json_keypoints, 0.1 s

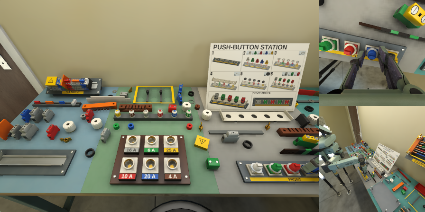R 592 -346 48, 0 0 -100, 56 -83 0, 38. Base. Camera 232 31 484, 67 27 -69, 38 -93 0
{"arm": {"points": [591.8, -346.5, 167.5, 575.5, -321.8, 47.7, 607.9, -370.2, 47.4]}, "base": [0.0, 0.0, 0.000]}

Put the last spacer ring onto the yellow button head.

{"arm": {"points": [592.1, -345.9, 193.1, 575.7, -321.2, 73.2, 608.2, -369.5, 72.9]}, "base": [0.0, 0.1, 0.000]}
